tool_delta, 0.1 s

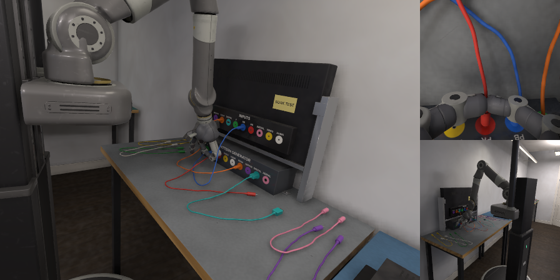R 35 349 929, 20 94 27, -59 -11 80, 0, tips 0 -14 159, 30 94 177, 0 4 161, -30 94 177. Base. Camera 391, 3 28 96, 99 -11 0

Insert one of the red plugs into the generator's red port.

R494498501500500499501t500517488i500499500m500474479r500499500 B500500500
